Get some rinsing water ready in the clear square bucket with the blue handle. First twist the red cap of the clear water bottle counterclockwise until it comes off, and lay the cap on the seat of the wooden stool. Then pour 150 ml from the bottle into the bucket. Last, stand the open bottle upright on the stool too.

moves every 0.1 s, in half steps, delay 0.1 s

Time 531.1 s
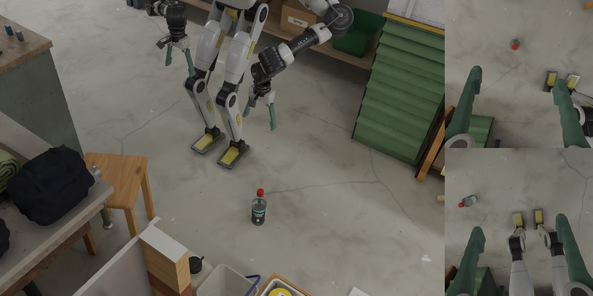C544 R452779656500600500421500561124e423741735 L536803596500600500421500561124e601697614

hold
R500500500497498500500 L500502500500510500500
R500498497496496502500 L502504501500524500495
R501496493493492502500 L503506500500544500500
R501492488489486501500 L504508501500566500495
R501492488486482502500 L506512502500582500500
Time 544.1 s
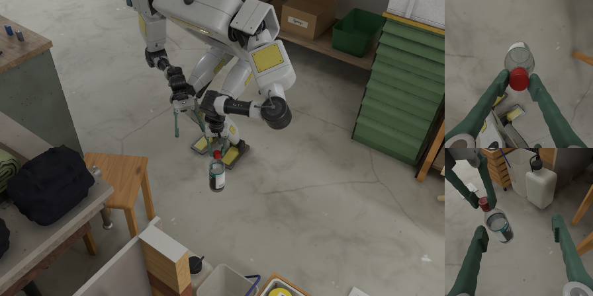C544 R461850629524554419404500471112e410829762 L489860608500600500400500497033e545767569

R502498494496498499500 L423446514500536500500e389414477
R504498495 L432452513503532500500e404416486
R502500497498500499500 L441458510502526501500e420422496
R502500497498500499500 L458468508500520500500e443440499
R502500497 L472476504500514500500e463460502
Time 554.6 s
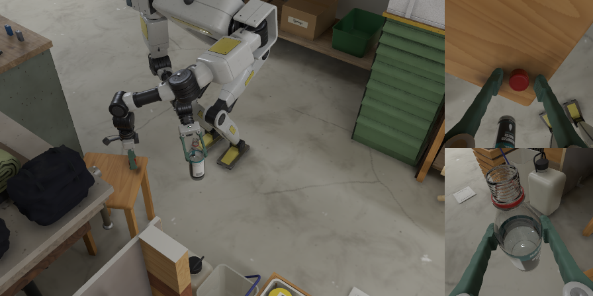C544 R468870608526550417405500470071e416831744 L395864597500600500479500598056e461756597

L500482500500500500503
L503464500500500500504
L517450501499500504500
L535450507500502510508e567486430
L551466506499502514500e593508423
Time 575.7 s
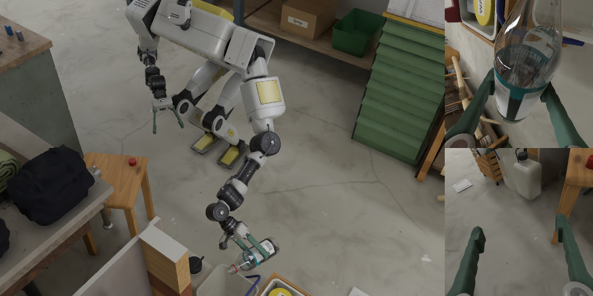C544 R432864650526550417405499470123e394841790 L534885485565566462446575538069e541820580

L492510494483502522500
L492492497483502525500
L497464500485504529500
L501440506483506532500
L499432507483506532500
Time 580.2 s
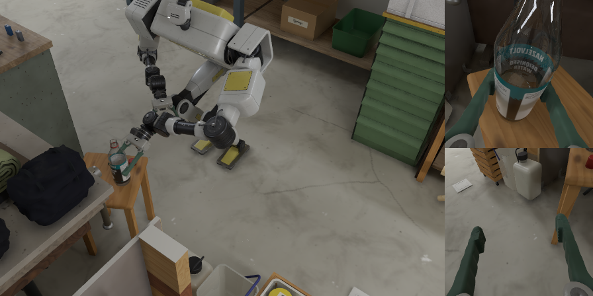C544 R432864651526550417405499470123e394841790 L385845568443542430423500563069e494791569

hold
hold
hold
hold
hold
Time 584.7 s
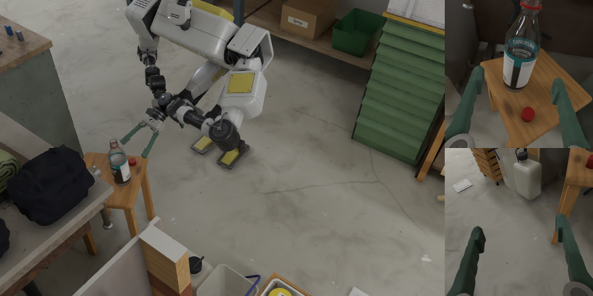C544 R432864651526550417405499470123e393841790 L401832588442542430423500564117e499795568

L532474537500498500507
L522482527
L512490517
hold
hold
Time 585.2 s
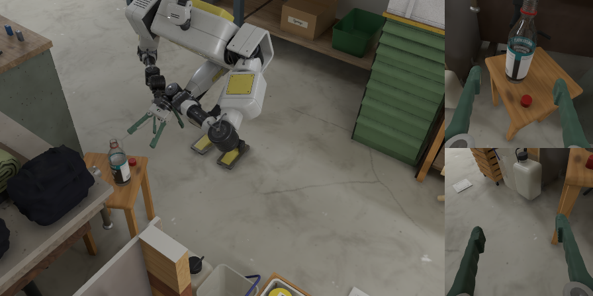C544 R432864651526550417405499470123e394841790 L408827596442542430423500563124e498798570

hold
hold
hold
hold
hold
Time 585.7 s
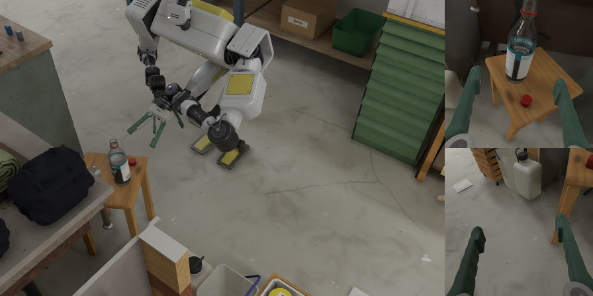C544 R432864651526550417405499470123e394841790 L408827596443542430423500563124e498798570

hold
hold
hold
hold
hold
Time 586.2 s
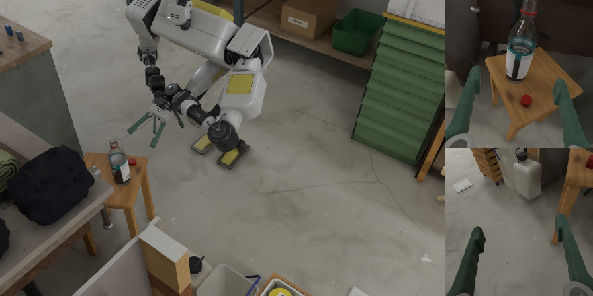C544 R432864651526550417405499470123e394841790 L408827596443542430423500563124e498798570

hold
hold
hold
hold
hold
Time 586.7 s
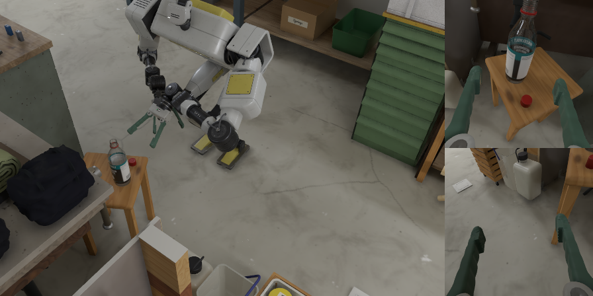C544 R432864651526550417405499470123e394841790 L408827596443542430423500563124e498798570

done
